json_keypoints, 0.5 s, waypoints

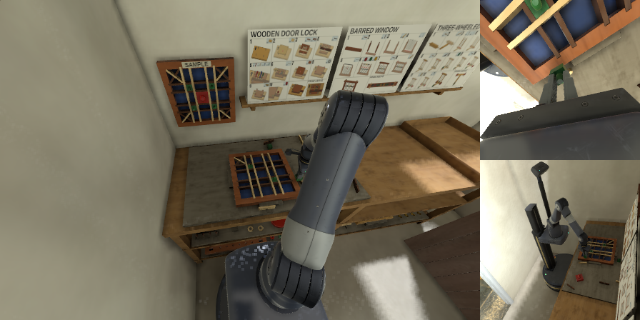R 460 -231 113, 4 -4 -100, 96 -28 5, 14. Base. Head -8 48. Camera 19 141 769, 66 -10 -74, -15 -99 0
{"arm": {"points": [454.8, -226.5, 232.7, 443.5, -226.4, 112.0, 476.5, -236.1, 113.8]}, "base": [0.0, 0.0, 0.000], "head": [-0.148, 0.836]}

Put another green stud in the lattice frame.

{"arm": {"points": [560.2, -130.5, 230.6, 561.9, -138.3, 110.5, 581.7, -143.4, 112.8]}}
